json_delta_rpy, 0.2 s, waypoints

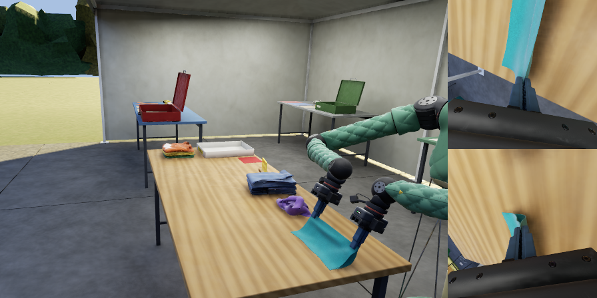R 736 -109 71, 44 0 -90, -90 0 -44, 2. L 731 119 71, 44 0 -90, -90 0 -44, 2. Base. Camera 1445 907 644, -29 -92 -25, -96 29 3

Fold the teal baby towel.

{"right": {"position": {"x": -13.1, "y": -0.2, "z": -11.6}, "rotation": {"roll": -0.1, "pitch": -2.8, "yaw": 0.0}, "grip": 0.00}, "left": {"position": {"x": -13.9, "y": -0.9, "z": -10.6}, "rotation": {"roll": 0.2, "pitch": -3.1, "yaw": 0.0}, "grip": 0.00}, "base": {"forward": 0.0, "left": -0.1, "turn_left": 0.0}}
